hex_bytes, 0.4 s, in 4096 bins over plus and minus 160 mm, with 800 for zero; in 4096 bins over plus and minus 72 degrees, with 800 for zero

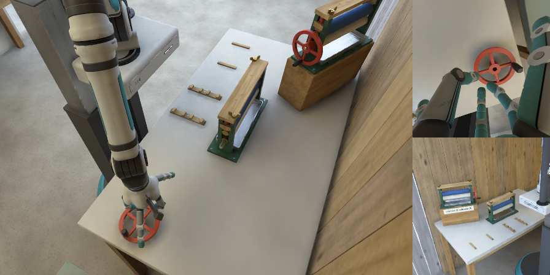R -176 814 347, 0 100 0, -95 0 30, 22, tips 0 -19 146, 112 -36 129, 12 15 147, -11 16 147, -113 -37 129. Base. Camera 928, 0 80 59, 100 0 0

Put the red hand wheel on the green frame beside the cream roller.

8008008008008008001A98004E281C6BE8638D69EAAAB807615AA780793F8638CF800800800
